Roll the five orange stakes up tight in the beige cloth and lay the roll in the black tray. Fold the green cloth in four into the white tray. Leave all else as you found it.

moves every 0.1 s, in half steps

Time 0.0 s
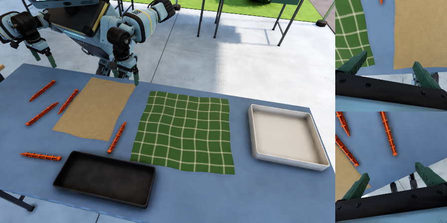C550 R341656463499600500412500547110e282633500 L452653429500600501412499547110e495594493

hold
B501501503
B503504511
B507509522
B511513534
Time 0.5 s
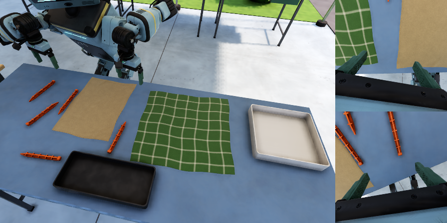C550 R347656459500600500410500543110e285633495 L459653429500600500410500543110e498594494

B514517544
B516521553
B518525560
B520527567
B521529573
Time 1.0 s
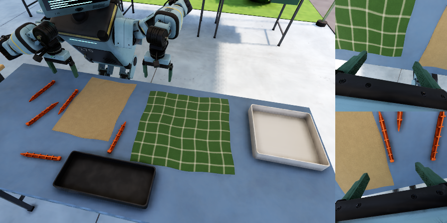C550 R378656439499600500402500522110e308633463 L494653435499600500403499522110e516594506

B522531577
B523532578
B523532578
B522531578
B522530575
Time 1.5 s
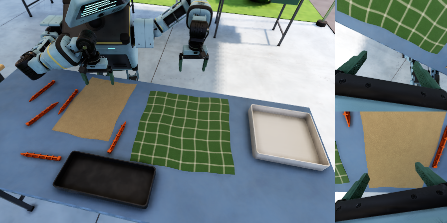C550 R425656425499600500400499492110e350633427 L537654454499600500400499493110e538594529

B521528570
B519525564
B516522557
B514519549
B512515539
